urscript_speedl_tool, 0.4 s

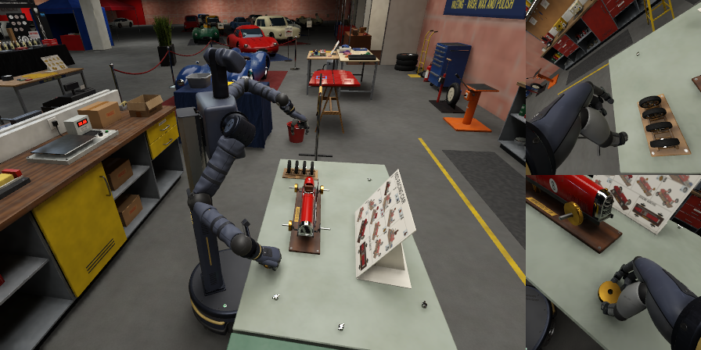R 4 877 842, -3 94 34, 100 0 9, 25, tips 16 17 124, 16 71 125, 6 43 70, -10 40 62, -21 40 55. L 201 635 1612, 0 100 0, -100 0 -7, 42, tips 15 -7 124, 15 -86 126, 6 -43 74, -10 -40 66, -21 -39 59. Base. Camera 892, -1 49 87, 100 3 0

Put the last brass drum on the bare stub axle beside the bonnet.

speedl(in_tool([0.009, -0.001, -0.025, 0.00, 0.00, 0.00]), a=5) # right
rq_move(228) # right
set_thumb([0.000, 0.000, 0.000]) # right
set_index([0.000, 0.000, 0.000]) # right
set_middle([0.000, 0.000, -0.010]) # right
set_ring([0.000, 0.002, -0.007]) # right
set_little([-0.002, 0.002, -0.008]) # right
speedl(in_tool([0.028, 0.010, 0.003, 0.02, -0.04, 0.13]), a=5) # left
rq_move(155) # left
set_thumb([0.000, -0.009, 0.000]) # left
set_index([0.000, 0.008, 0.000]) # left
set_middle([0.000, 0.000, 0.000]) # left
set_ring([0.000, 0.000, 0.000]) # left
set_little([0.000, 0.000, 0.000]) # left
set_base([0.000, 0.000, 0.000])
